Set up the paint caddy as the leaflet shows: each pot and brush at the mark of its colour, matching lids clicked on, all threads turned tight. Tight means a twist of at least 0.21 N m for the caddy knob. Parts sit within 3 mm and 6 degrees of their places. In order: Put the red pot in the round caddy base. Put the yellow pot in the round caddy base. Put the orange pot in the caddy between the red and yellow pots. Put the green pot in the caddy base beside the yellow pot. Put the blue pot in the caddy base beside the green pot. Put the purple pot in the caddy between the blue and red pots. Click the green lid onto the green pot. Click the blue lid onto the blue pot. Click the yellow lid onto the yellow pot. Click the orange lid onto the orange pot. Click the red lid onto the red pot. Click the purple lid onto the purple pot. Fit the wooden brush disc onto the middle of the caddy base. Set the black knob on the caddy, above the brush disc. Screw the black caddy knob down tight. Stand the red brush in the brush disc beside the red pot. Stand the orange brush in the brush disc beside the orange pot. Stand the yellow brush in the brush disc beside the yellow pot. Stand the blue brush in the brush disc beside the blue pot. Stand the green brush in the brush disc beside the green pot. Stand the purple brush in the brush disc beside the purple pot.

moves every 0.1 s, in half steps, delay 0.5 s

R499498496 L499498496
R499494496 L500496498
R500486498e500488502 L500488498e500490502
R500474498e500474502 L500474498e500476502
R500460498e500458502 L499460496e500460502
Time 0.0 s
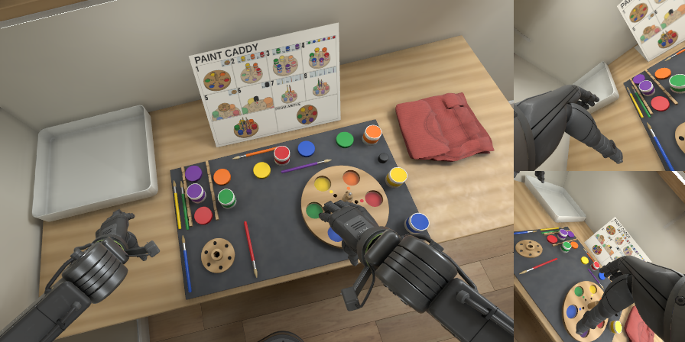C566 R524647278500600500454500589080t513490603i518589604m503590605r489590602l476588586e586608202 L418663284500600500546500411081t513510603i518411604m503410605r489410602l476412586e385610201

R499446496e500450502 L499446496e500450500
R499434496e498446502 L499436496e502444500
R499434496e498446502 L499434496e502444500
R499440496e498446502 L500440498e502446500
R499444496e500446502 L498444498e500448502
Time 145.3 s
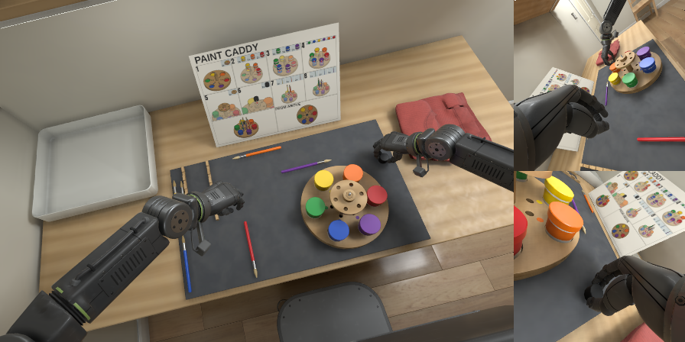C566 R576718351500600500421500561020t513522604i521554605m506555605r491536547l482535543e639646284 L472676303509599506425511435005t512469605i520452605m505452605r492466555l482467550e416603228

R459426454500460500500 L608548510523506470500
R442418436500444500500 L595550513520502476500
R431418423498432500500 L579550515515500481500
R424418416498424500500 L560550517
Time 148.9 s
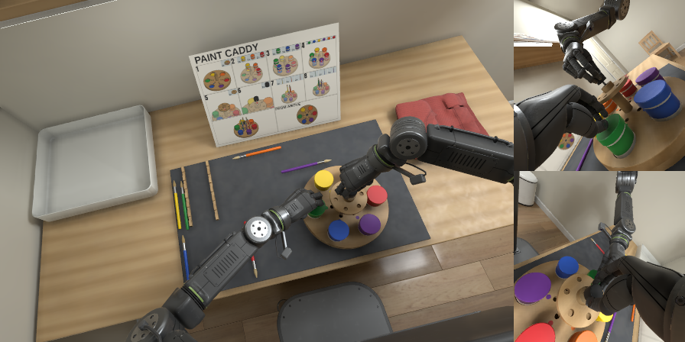C566 R542688315500600501407500462020t514521604i519554605m506554605r491536547l482535543e630642295 L521704311547582532433557453002t513466603i520452605m505452605r492466555l482467550e441657233

Lt500528503
R502508498
Lt500529502
R502500500500512500500
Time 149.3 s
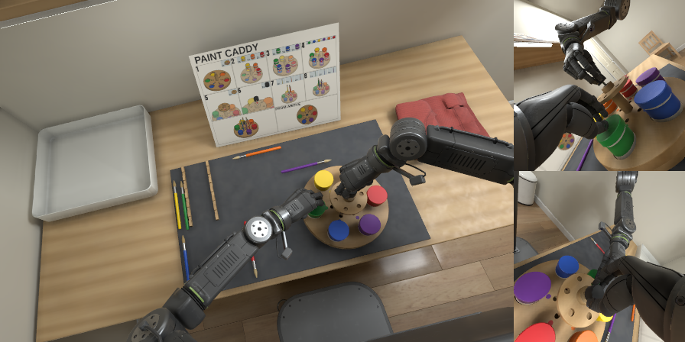C566 R542689315500600501407500462020t513521604i519553605m506554604r491536547l482535543e629642295 L521703311547582533433558453003t513467604i520452605m505452605r492466555l482467550e441657233

R502500500500530500500m500489496 Lt500530502
R502500500500552500500 Lt500529502
R502500500500570500500
R502500500500580500500
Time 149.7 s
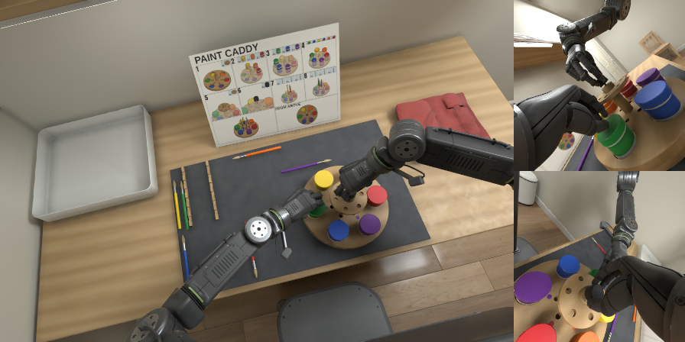C566 R542690315500600501407500462020t512522604i521554605m505555605r491536547l482535543e629643295 L521703311548582533433558453003t513467604i520452605m505452605r492466555l482467550e440656233

R502500500500584500500
R502500500500586500500
R502500498500588500500
R502500498500588500500t503521493i497490497
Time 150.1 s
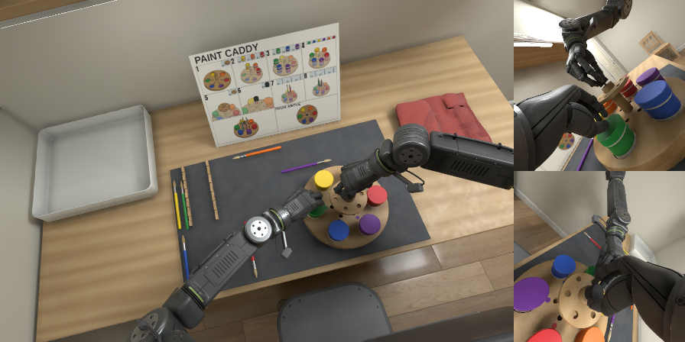C566 R542690315501600501402501481020t512522604i521554605m506555605r491536547l482535543e632643293 L521703311548582533433558453003t513467603i520452605m505452605r492466555l482467550e440657233

R502500500500588500500 Lt500529503
R502500500502584500500e469546473
R502502500502576500500
R500502498502558500500
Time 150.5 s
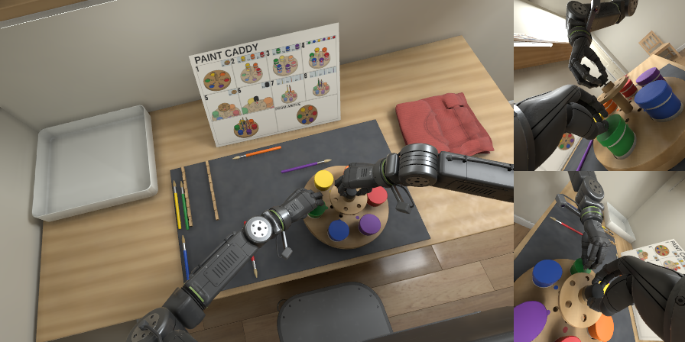C566 R542690315501600500405501530020t512522604i521554605m506556605r491536547l482535543e635646288 L521703311548582533433558453004t513468603i520452605m505452605r492466555l482467550e441657233

R500500498500534500500
hold
hold
Rt499521493i499488496 Lt499529503
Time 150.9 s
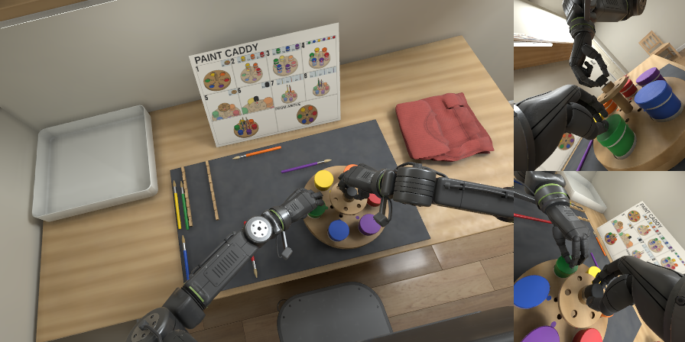C566 R542690315501600499431501572020t514522604i520555605m506555605r491536547l482535543e632653283 L521703311548582533433558453004t513468603i520452605m505452605r492466555l482467550e441657233

hold
Rt499516496i499491498m499492498
Rt501505499i499497499m500497499
R498500498500498500500t501500500i499501500m501500500 Lt499528504
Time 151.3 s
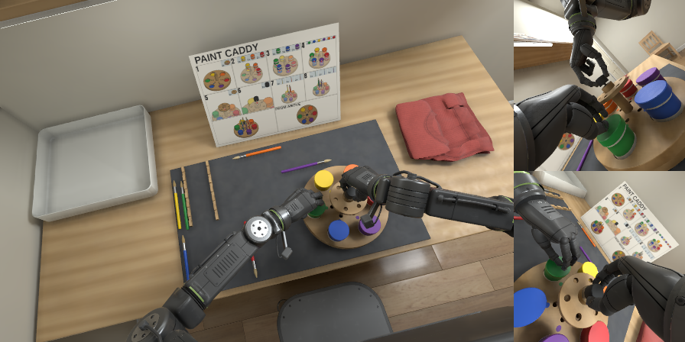C566 R542690315501600499447501585020t515522604i520555605m506555605r491536547l482535543e628658281 L521703311548582533433558453004t513468603i520452605m505452605r492466555l482467550e441657233

R498500498500496500500t501499500i499502500m500501500
R498500498500492500500t501498500i499502500m500502500 Lt499527503
R498500498497470497500t500498500i500502500m500502500
R498500500493442494500t500495500i500505500m500505500r500499501l500499501 Lt500529502
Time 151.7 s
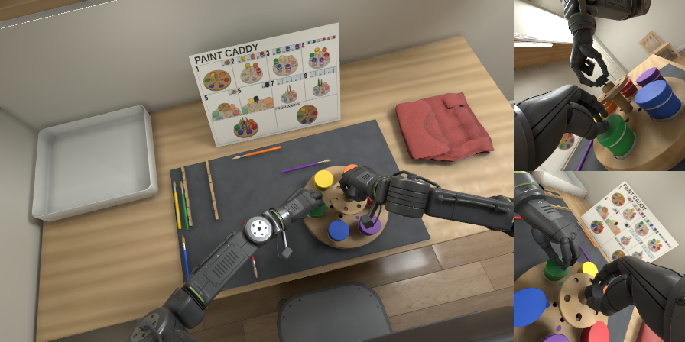C566 R542690315501600499447501585020t513522604i521555605m505556605r491536547l482535543e628658281 L521703311548582533433558453004t513468603i520452605m505452605r492466555l482467550e441656233

R498500500490410490500t499493500i500507500m500509500r500498503
R500498502489388485500t499494500m500506500r500499505l500499503 Lt499529502
R498496502491374484500t499497500
R498496500494370482500t499499500r500500502l501499505
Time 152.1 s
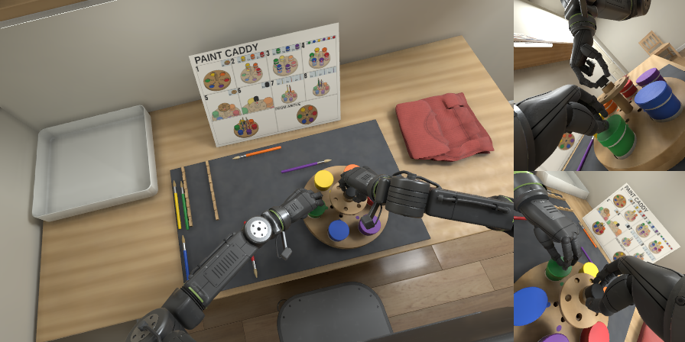C566 R542690314501600499444501583025t515520604i519558606m505558605r491536547l482535543e628658281 L521703311548582533433558453003t513467604i520452605m505452605r492466555l482467550e440656233

R497496497498368483500r500500502e461444567
R497496495500368484500l500499503e451430575
R499496496503366484500r500500502e444414578
R501496496505366487500r500500502l500500501e438402574
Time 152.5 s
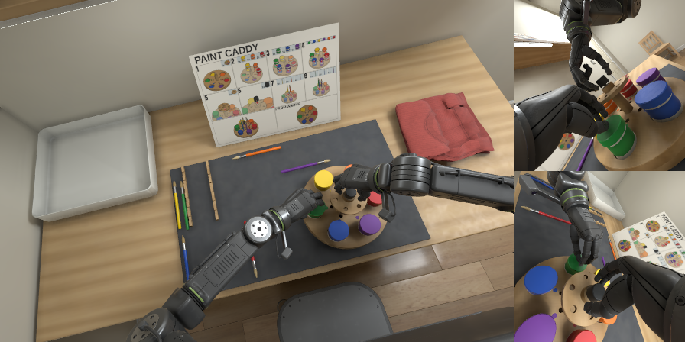C566 R542691314510599497410511543039t514513604i519565606m506566605r491534551l482534545e631650287 L521703311547582533433558453004t513468604i520452605m505452605r492466555l482467550e441656233

R502496498504368493500e434396567
R504498499501370496500e428396558 Lt499529503
R506498499500382498500e433402544
R506498501500400500500e438422531
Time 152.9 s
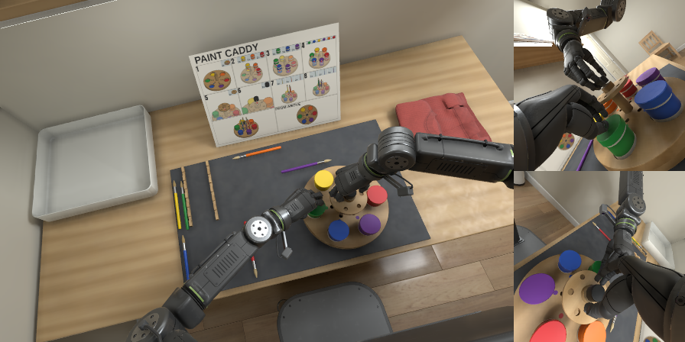C566 R542690314520598508408521468040t513513604i519565606m506566605r491534553l482533549e626640299 L521703311547582532433558453004t513468603i520452605m505452605r492466555l482467550e441656233

R506498501500434500500
R504498501498466500500
hold
hold
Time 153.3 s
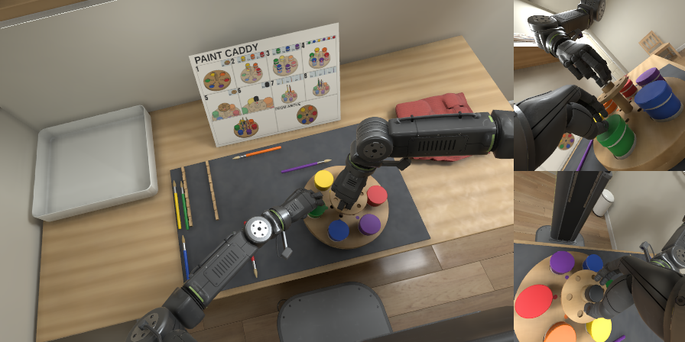C566 R542690314513597523450526418040t513513604i519565606m506566605r491534555l482533550e615624310 L521703311548582532433558453004t513468603i520452605m505452605r492466555l482467550e440656233

hold
Lt499528503
hold
hold
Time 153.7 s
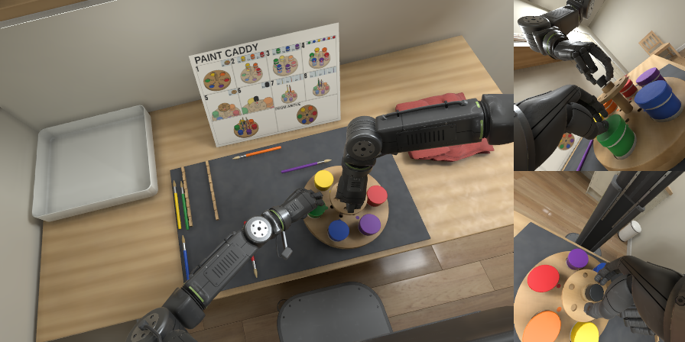C566 R542690314501597526492526404040t513513604i519565606m506566605r491534555l482533550e608614314 L521703311548582533433558453004t513468603i520452605m505452605r492466555l482467550e441656233

R498500500 Lt499527503
hold
hold
R500500500 Lt499526503
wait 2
Rt500506500i500494500m500494500 Lt499525504
R500500500502502500500t500511500i500488500m500489500
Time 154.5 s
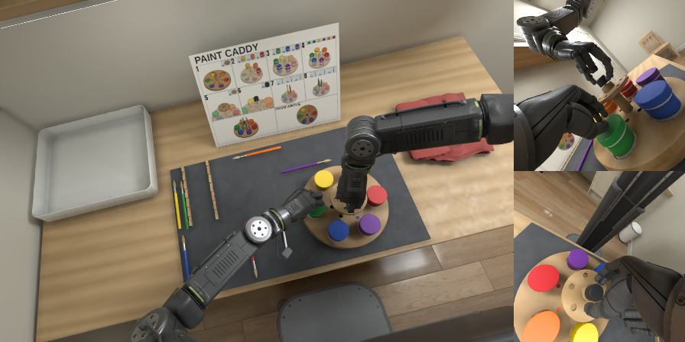C566 R542690314501597525493525404040t513513604i519565606m506566605r491534555l482533550e607614314 L521703311548582533433558453004t513468603i520452605m505452605r492466555l482467550e441656233

Rt500512500i500488500m500488500e498494502
R500500500500504500500t500509500i500493500m500495500
Rt500500499i500497499
R502500500500508500500t501517494i499489496m499492496r500500499l501500499
R500500500500532500500t503533485i497481492m499484492r500500498l501500498 Lt499527502
R498500500500564500500t505542477i496476490m499479489
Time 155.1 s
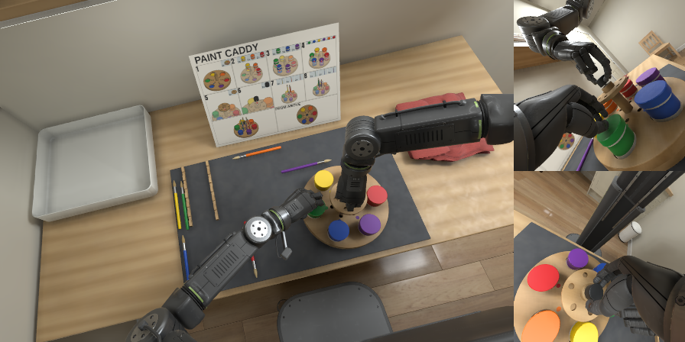C566 R542690314501597526492526404025t513520605i520557606m506558605r491534555l482533550e607614314 L521703311548582533433558453003t513467604i520452605m505452605r492466555l482467550e441656233

R496500501500598500500t506541477r500500498l501500498e536494494
R496500501500622498500t507542477i494477490m500478489r500500498l501500498 Lt499527503
R498498500500636498500t510539479i490480491m504483492r500500498
R500498498500644500500t511533483i489481491m503484492r500500498l500500498
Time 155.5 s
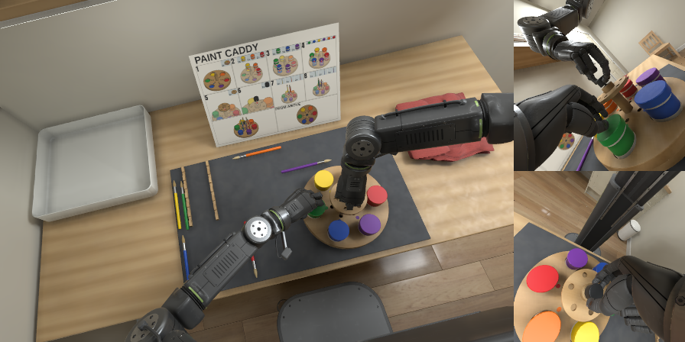C566 R542690314503597526488526404021t513521604i520555606m505556605r491534554l482533549e607613314 L521703311548582532433558453003t513467604i520452605m505452605r492466555l482467550e440656233

R502500498500646500500t512527488i490480492m500486494r500500498l500500498
R504500499500646500500t514523491i499483494m498488495r500500498
R502500498500644500500t513522492i502485495m500491496r500501498l500501498 Lt498527503
R503500497500644500500t511522492r500501498e516522491
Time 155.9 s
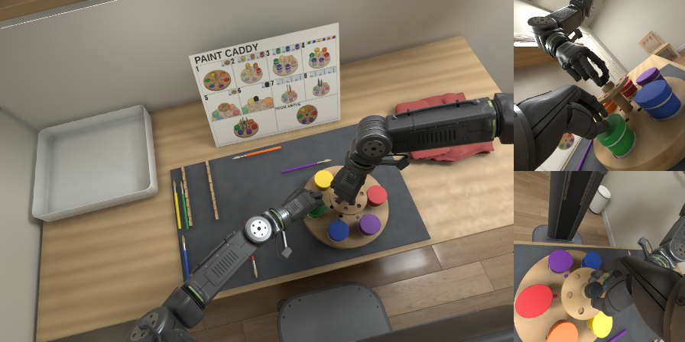C566 R541690315517596520438527426014t508526603i528552605m503554604r492534552l483533547e612613313 L521703311548582532433558453003t514467603i520452605m505452605r492466555l482467550e440656233

R501500496502644500500t511521493i499484495m500493498 Lt497525503
R500500500502646500500t510523492m500494498r500501499l500501499
R498500500502646500500t510525491i498483494m500493497e477536501 Lt497523504
R498500500502646500500t510525491r500501499e449496517
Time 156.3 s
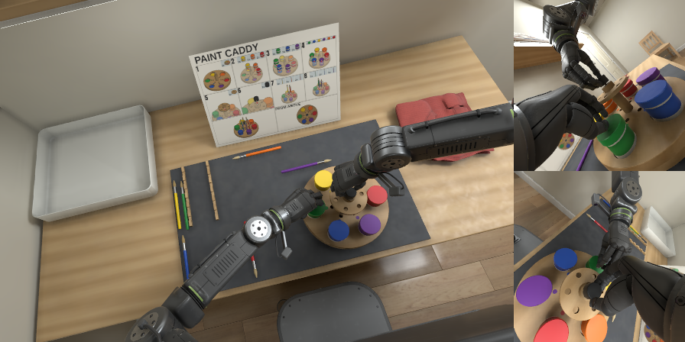C566 R542690316527596500404527499018t509523604i518556606m505553605r492534549l482533545e619612312 L521703311548582532433558453003t514467603i520452605m505452605r492466555l482467550e440656233

R497500497502646500500t511524491m499495497e419454531 Lt498522503
R494500499500642498500t505523492i498487496m499493497e402428536
R494498501500630498500e399424529
R496498501501612496500t508525491i498486495m500492496e403428520 Lt499522503
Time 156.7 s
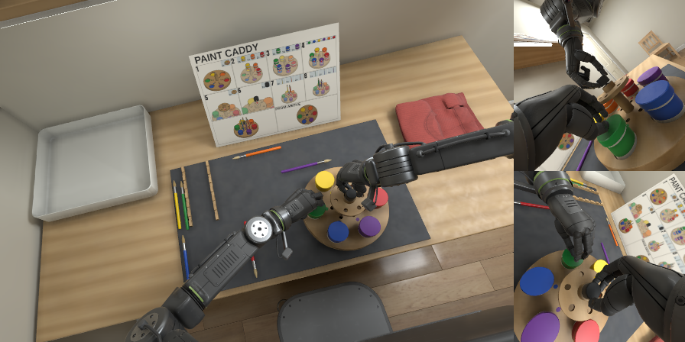C566 R543690315518596480436527572018t510522604i520554606m505551604r492535548l482534543e622617310 L521703311547582532433557453005t513469603i520452605m505452605r492466555l482467550e440656233

R496498501503576497500
Rt512522493i498488496
R493498503500514500500 Lt498522504
hold
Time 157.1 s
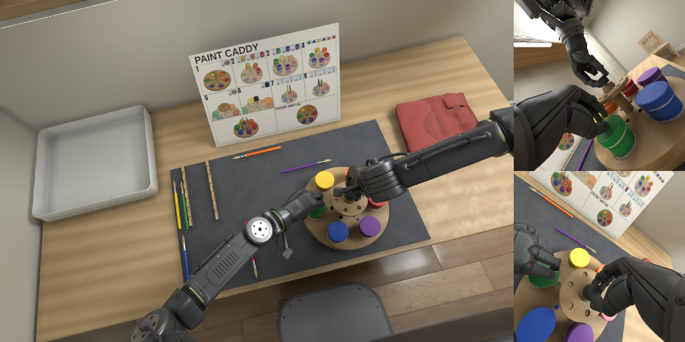C566 R543690315496596473511527596017t505522604i520553605m504551604r492536547l482535543e612613313 L521703311547582532433557453005t513469603i520452605m505452605r492466555l482467550e440656233

Lt498522503
Rt515521494i497489496m500491497
Rt508511498i498494498m500495498e489488502
R492498498500498500500t500501500i501500500m500499500 Lt498523503
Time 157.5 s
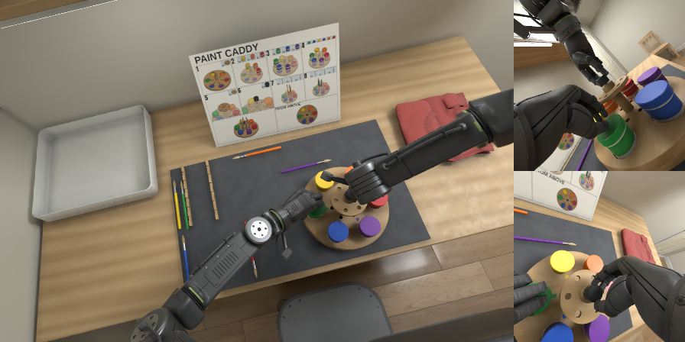C566 R543690315487597478549526583015t501524602i521552605m505552604r492536547l482535543e601604316 L521703311547582532433557453004t513468603i520452605m505452605r492466555l482467550e440656233

R493498496500496500500t500499500i501501500m500501500e484482500 Lt498523503
R493500496t501498500i500501500m500502500e484482500
R495500497500480500500t502498500i500501500m500501500e490480500
R496500499500452500500t502497500i500502499m500501499 Lt497524503
R496500499500416500500t506492501i500510499m500508500r500500502l500500502
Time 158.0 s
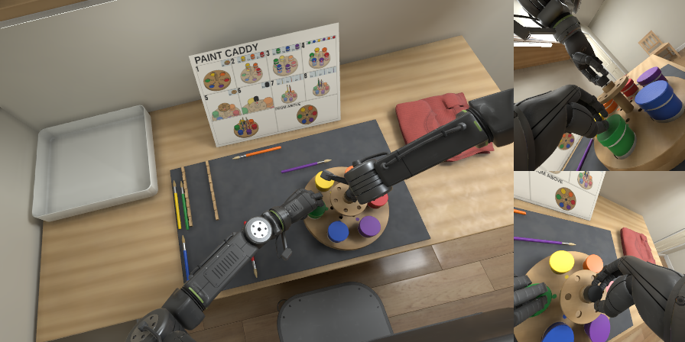C566 R543690315487596477550526583016t501524602i520552605m505552604r492536547l482535543e600604316 L521703311547582532433557453003t513467604i520452605m505452605r492466555l482467550e440656233

R496500499498386500500t509491501i499512499m501512500r500499503l500499503e542494497
R497498497500368500500t509494501i499508500m501511500r500498504l500499505e563512493 Lt496525503
R497500497500358500500t506498501m501503500r500499505l500499504e574518492
R498500498500356500500m500499501e570520489
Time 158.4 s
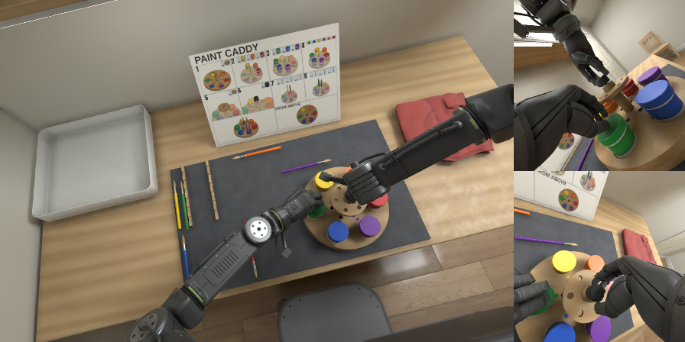C566 R542690314487597477547526584021t500521602i521555606m504556605r492536547l482535543e598600316 L521703311547582532433557453003t514467604i520452605m505452605r492466555l482467550e440656233

R498500498500354502500t502500501r500500503e556514488 Lt496526502
R499500496500356502500l500500501e543506489
R499500496502356502500m500499500e530508494
R499500496499356504500r500500501l501500501 Lt496526503
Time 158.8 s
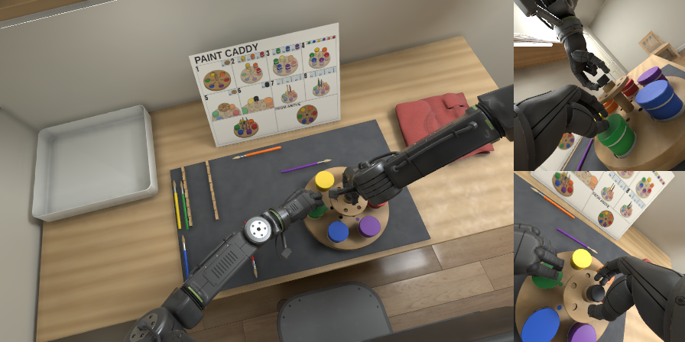C566 R541690314503596473492527596041t509513603i520566605m505567605r492535550l482534546e604599316 L521703311548582532433558453003t514467604i520452605m505452605r492466555l482467550e440656233

R501498496499354504500
R500498498499354504500 Lt496525503
R501498496500356502500
R501498494498356502500 L500512500t496524503
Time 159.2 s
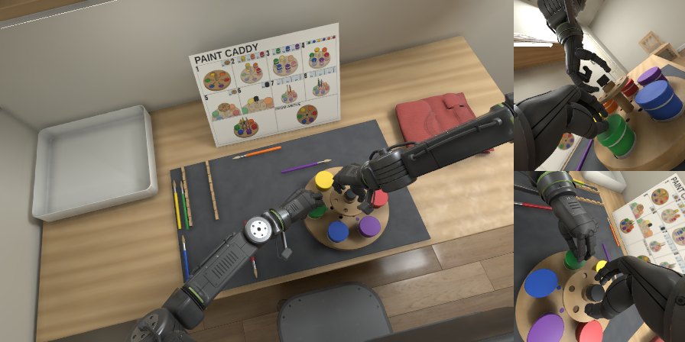C566 R542690314523596484423528557041t512512604i520566605m505566605r492534554l482533549e613601314 L521703311548582532433557453004t513468603i520452605m505452605r492466555l482467550e440656233

R503498495498354502500 Lt496523503
R503498497498362502500e462528506
R503500497498376502500 Lt496522504
R502500498498406500500
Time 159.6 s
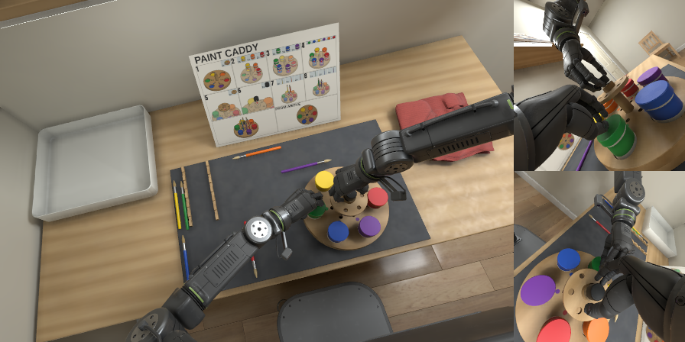C566 R542690314527596507406527478040t512513605i520566605m505566605r492534555l482533550e613600314 L521703311548582532433557453004t513468603i520452605m505452605r492466555l482467550e440656233

R502500498500446500500 Lt496522504
Lt496522503
R502500500500494500500 Lt496523503
hold
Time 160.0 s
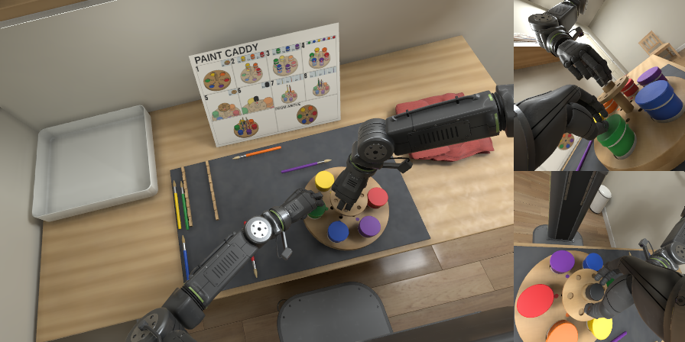C566 R542690313512596524454527415040t512513605i520566605m505566605r492534555l482533550e609606315 L521703311548582532433557453004t513468603i520452605m505452605r492466555l482467550e440656233

Lt496524503
Rt501503500i500498501m500497500
Rt501508500i500492501m500491500 Lt495524502
R502500500500502500500t500512500i500488500m500488500e496494501 Lt495525502
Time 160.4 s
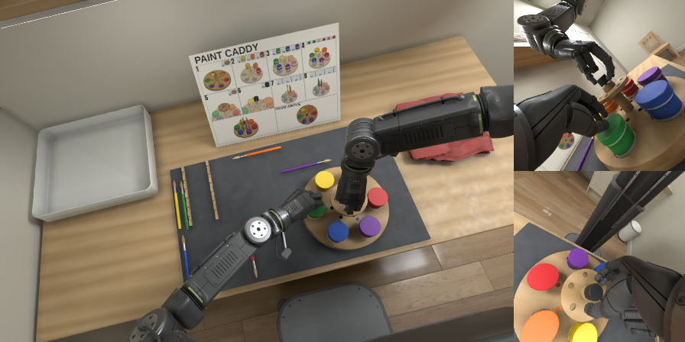C566 R542690313501597526492526404040t512513605i520566605m505566605r492534555l482533550e605608315 L521703311548582532433557453003t514467604i520452605m505452605r492466555l482467550e440656233

R502500500500504500500t500511500m500490500
Rt501510497i499494498m500496498r500500499
R500500500500504500500t503526490i498488496m499489494r500500498l500500498 Lt495525503
R500500500500508500500t505540478i497480492m499481489r500500497
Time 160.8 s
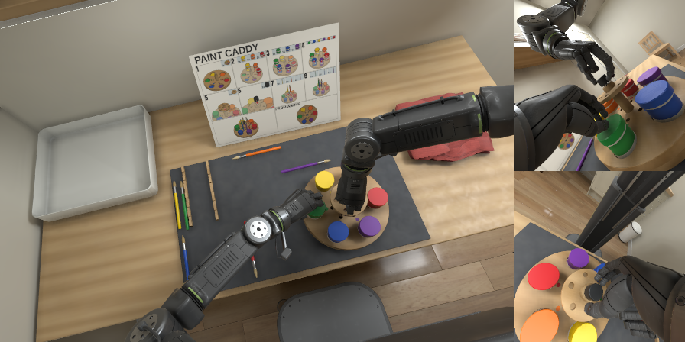C566 R542690313501597526493526404037t512514605i520565606m505564605r492534555l482533550e605608315 L521703311548582532433557453003t514467604i520452605m505452605r492466555l482467550e440656233

R498500500500532500500t505538480l500500498
R498500500500562500500t504531486i498485495m500484493r500500498l500500498 Lt495526503
R496500499502598498500t504534483i497484494m500482491r500500498e534490495
R496500501502622498500t503529487i497487495m500485493r500500498l500500498e534478495
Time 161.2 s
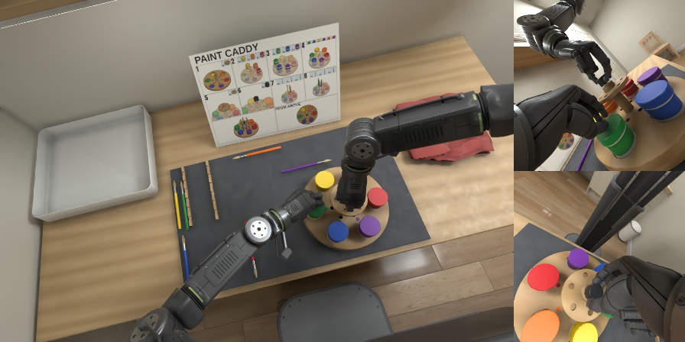C566 R542690313502597526491526404023t513521605i520556605m505557605r492534555l482533549e604607315 L521703311548582532433557453003t513467603i520452605m505452605r492466555l482467550e440656233

R495500503502638500500t505533485i497485495m499483492r500500498
R497500503500642500500t507537481i497484494m498481491r500500498l500501498
R497498505500644500500t508540478i497482493m498479490r500500498e532482495
R499500506500644500500t508540477l500501498
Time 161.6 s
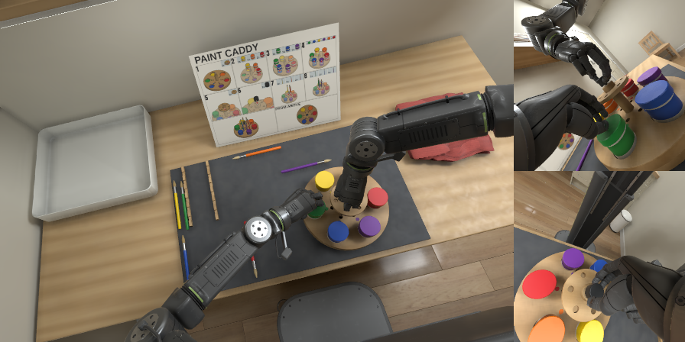C566 R542690313508597524469525408021t513522604i521555605m505557605r492534552l482533547e606607315 L521703311548582532433557453004t513468603i520452605m505452605r492466555l482467550e440656233

R499500504500644500500m497478489r499501499
R499498504502644500500t510540478l500501499
R499498504502646500500
R501498504502646500500t513538479r500501499 Lt495525503
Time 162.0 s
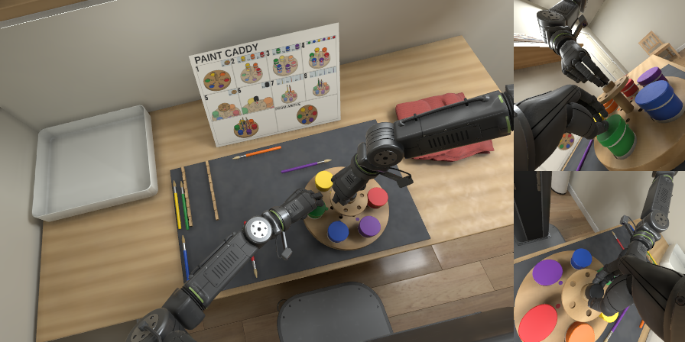C566 R542690314524596512413527459021t511522604i520555605m506557605r492534549l482534544e612603314 L521703311548582532433558453004t513468603i520452605m505452605r492466555l482467550e441656233

R503498505502646498500e484542500
R503498503502646498500t513537480i497484494r500501499e457520509
R502498502500646498500e426478520
R502498500500642498500e407446524
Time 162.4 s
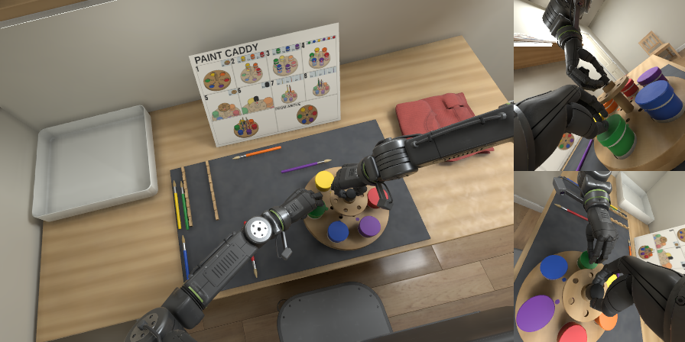C566 R542690314525596489411527538020t508523604i520554605m510558605r491535548l482535543e617605313 L521703311548582532433557453004t513468603i520452605m505452605r492466555l482467550e440656233

R502498500501630496500e397428522
R502498500501612496500t512537481e403428513 Le511510496
R500498500501574496500e431450505 Le503506503
R500498500498538498500t512537480
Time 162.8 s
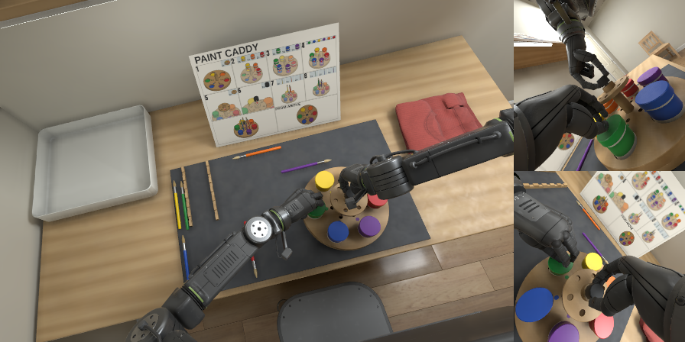C566 R542690314507596474472527592021t510523604i520555605m509558605r491536547l482535543e616612312 L521703311548582532433557453004t513468604i520452605m505452605r492466555l482467550e440656233

R498498502
Lt496526503
hold
hold
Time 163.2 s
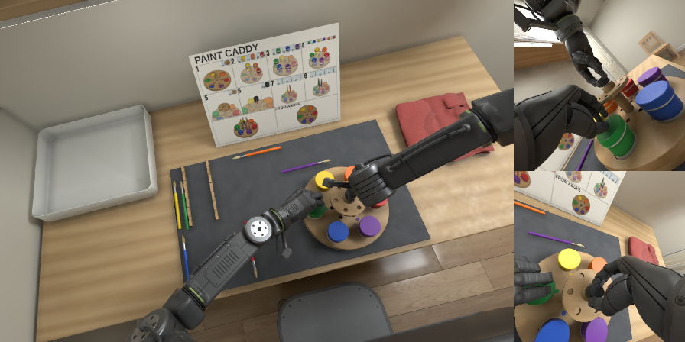C566 R542691314488597477541526587021t512523604i520555605m509558605r491536547l482535543e601603316 L521703311548582532433557453004t513468604i520452605m505452605r492466555l482467550e441656233

R496498501500498500500t504521493i499491498m496489496
R496498501500496500500t499500500i500499500m500499500 Lt496526502
R496500501t500499500i500501500m501501500
R496500501498490500500t500499500i500501500m501502500
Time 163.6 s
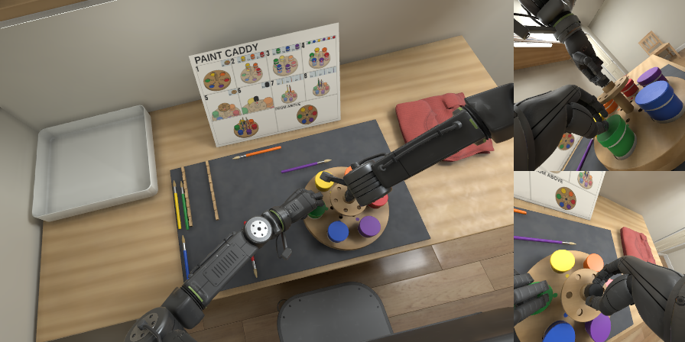C566 R543690314487597478550526582021t516522604i520555605m509557605r491536547l482535543e597600316 L521703311547582532433557453004t513468604i520452605m505452605r492466555l482467550e440656234

R496500501498466500500t501499500i500502500m501502500
R498500500500434500500t501498500i500502500m501502500e513480499
R498500500500400500500t500492500i500508500m500509500r500500502l500498502 Lt495527502
R496500499500376500500t498493500i500507500m499507500r500499503l500499502e556506496
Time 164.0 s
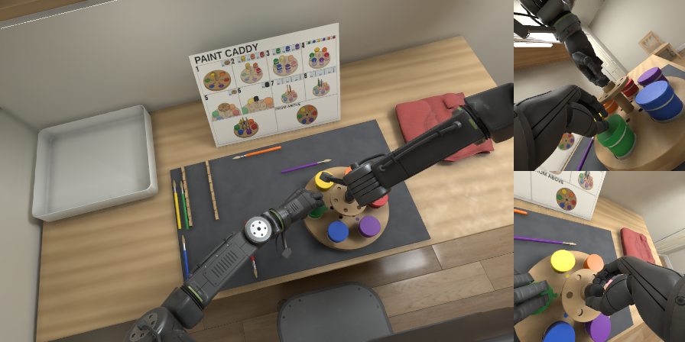C566 R542690314487597478550526583024t515520605i520557605m508557605r491536547l482535543e597600316 L521703311547582532433557453004t513468604i520452605m505452605r492466555l482467550e440656234

R496500499500362500500m497503500r500498506l501498505e577528493
R498500498500358502500t498499500l500500503e587534488
R498498498500356502500m498499500r500500503l500500502e572524487 Lt495527503
R499498496500356502500r500500502l500500501e554512487
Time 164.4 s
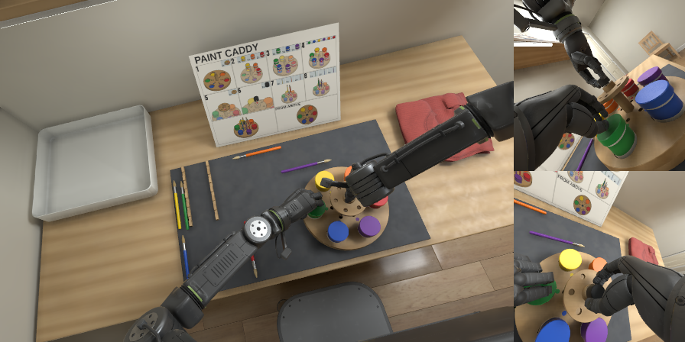C566 R542691314493597475528526592029t515518604i520559605m509561605r491536547l482535543e598599316 L521703311548582532433558453003t513467604i520452605m505452605r492466555l482467550e440656234

R498498498500356502500m499500500r500500502l500500501e538508494
R499500496500354502500l500500501 Lt496527502
R499500496499354504500l500500501e489482502
R498500498499356504500
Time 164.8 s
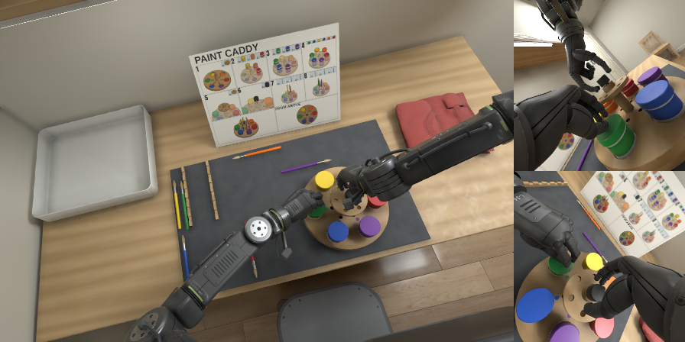C566 R542691314514596477453527584040t513513605i520566605m506566605r492534553l482534547e608600315 L521703311548582532433557453004t513468603i520452605m505452605r492466555l482467550e440656234

R498498498499358504500 Lt496527503
R501498496500356502500l501500501
R503498495498354502500e474538505 Lt496526503
R505500495498356502500
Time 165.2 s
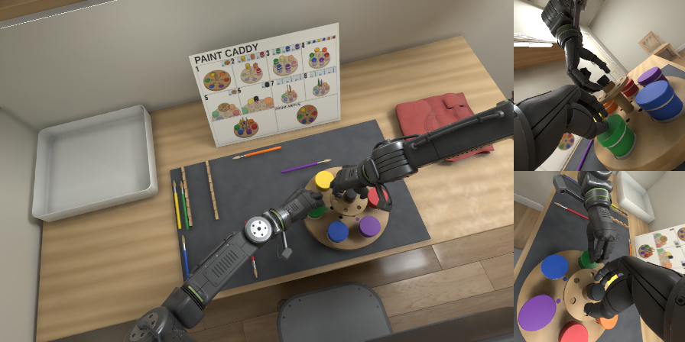C566 R542691313527596495406528519040t513513605i520566605m505566605r492534555l481534548e615601314 L521703311547582532433557453004t513468603i520452605m505452605r492466555l482467550e440656234

R503500497498368502500l500499501e456522507 Lt496525503
R502500498498388500500
R502498498498426500500 Lt496524503
hold
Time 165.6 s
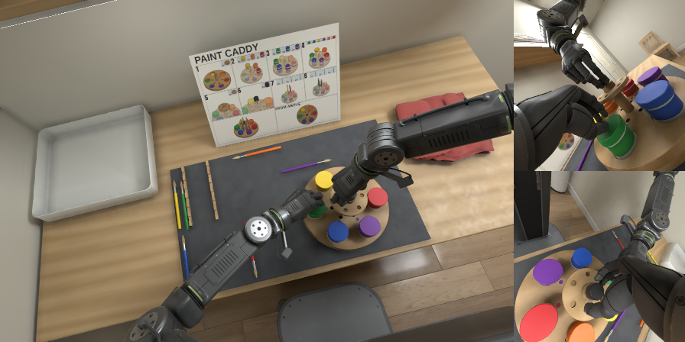C566 R542690314521596517423527442040t513513605i520566605m505566605r492534555l482533549e612602314 L521703311548582532433557453004t513468603i520452605m505452605r492466555l482467550e440656234

R500500498500488500500
Lt496523504
hold
Lt497523503
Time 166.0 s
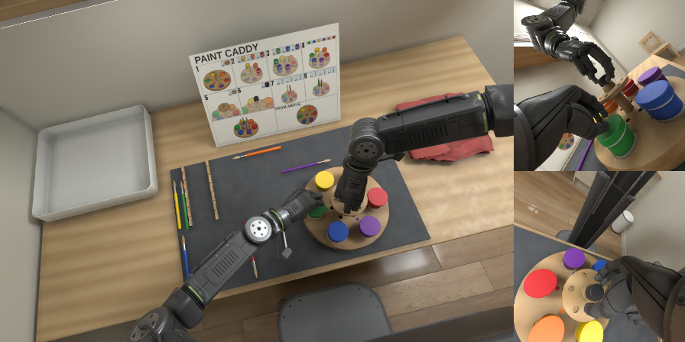C566 R542690313504597526483526405040t513513605i520566605m505566605r492534555l482533550e606607315 L521703311548582532433557453004t513468603i520452605m505452605r492466555l482467550e440656234

Rt500506500i500494500m500495500
R502500502500502500500t500511500i500489500m500489500
Rt500512500i500488500m500488500 Lt497525503
R502500500500504500500t500504499i499498499m500498499 Lt496525503
